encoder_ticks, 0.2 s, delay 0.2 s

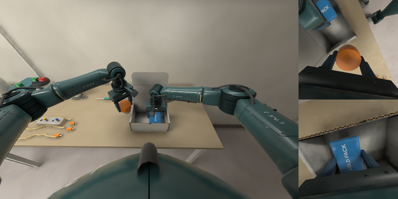R joints 76 14 -99 75 -101 74 -115, 491 -38 59, 1 0 -100, 3 100 0, 74. L joints 73 33 -75 97 -104 97 -76, 472 132 179, 0 0 -100, -69 73 0, 64. Torso joints 457. Base. Head 0 45. Camera 111 0 588, 71 0 -70, 0 -100 0
2907,2211,916,2905,899,2890,743,74,2878,2427,1190,3148,869,3147,1186,64,457,0,0,2048,2047,2557

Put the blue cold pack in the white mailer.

2863,2190,897,2851,874,2844,724,65,2878,2427,1190,3148,869,3147,1186,55,457,0,0,2048,2046,2557
